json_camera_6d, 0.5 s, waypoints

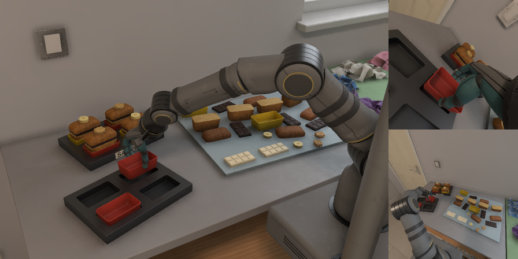R -152 79 1088, -1 86 51, -71 -36 60, 52, tips 13 6 104, 18 70 105, 4 71 105. Base. Camera 693, 1 -86 -51
{"arm": {"position": [-0.152, 0.079, 1.088], "rotation": [-0.704, 0.356, -0.615, -0.710, -0.362, 0.604], "gripper": 0.052, "thumb": [0.013, 0.006, 0.104], "index": [0.018, 0.070, 0.105], "middle": [0.004, 0.071, 0.105]}, "base": [0.000, 0.000, 0.000]}

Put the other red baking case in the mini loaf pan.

{"arm": {"position": [-0.152, 0.081, 1.091], "rotation": [-0.704, 0.355, -0.615, -0.710, -0.362, 0.604], "gripper": 0.038, "thumb": [0.013, 0.011, 0.105], "index": [0.018, 0.066, 0.105], "middle": [0.004, 0.069, 0.105]}, "base": [0.000, 0.000, 0.000]}
